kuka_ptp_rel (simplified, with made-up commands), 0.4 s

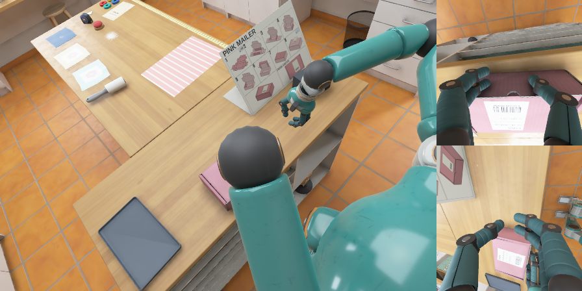R joints 99 84 -70 127 87 -80 -113, 449 -239 1006, 31 0 -95, -95 -1 -31, 16, tips 0 -17 146, 12 16 146, -12 16 146. L joints 155 13 -142 113 -42 16 154, 399 -6 889, 17 -4 -99, 18 98 -1, 66, tips 0 42 146, 12 -41 147, -12 -41 147. Torso joints 452. Base. Camera 126 224 1697, 51 -26 -82, -66 -73 -18

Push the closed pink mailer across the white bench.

R: PTP_REL {A1 0.04, A2 0.05, A3 0.03, A4 0.07, A5 0.02, A6 -0.02, A7 0.04}
R: GRIP(15.9)
L: PTP_REL {A1 -2.49, A2 1.66, A3 0.32, A4 -3.38, A5 -0.80, A6 2.76, A7 -1.78}
L: GRIP(66.6)
